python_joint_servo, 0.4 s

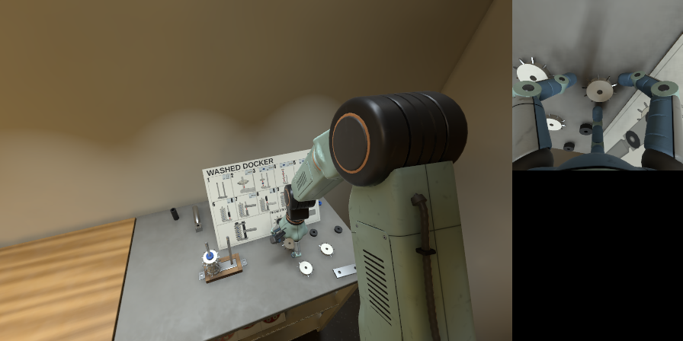R joints 7 23 122 2 27 -1, 384 -51 875, -1 0 -100, 99 -13 -1, 68, tips 0 -42 143, 36 21 143, -36 21 142. Torso joints 273. Base. Camera 54 184 1534, 74 -24 -63, -30 -95 0
arm.servo_j([0.126, 0.409, 2.131, 0.039, 0.471, -0.024])
arm.gripper.move(0.068)
arm.move_thumb(0.000, -0.042, 0.143)
arm.move_index(0.036, 0.021, 0.143)
arm.move_middle(-0.036, 0.021, 0.142)
torso.move(0.273)
base.move(0.000, 0.000, 0.000)

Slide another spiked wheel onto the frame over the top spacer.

arm.servo_j([0.126, 0.450, 2.128, 0.042, 0.431, -0.028])
arm.gripper.move(0.036)
arm.move_thumb(0.000, -0.027, 0.132)
arm.move_index(0.021, 0.013, 0.133)
arm.move_middle(-0.021, 0.012, 0.133)
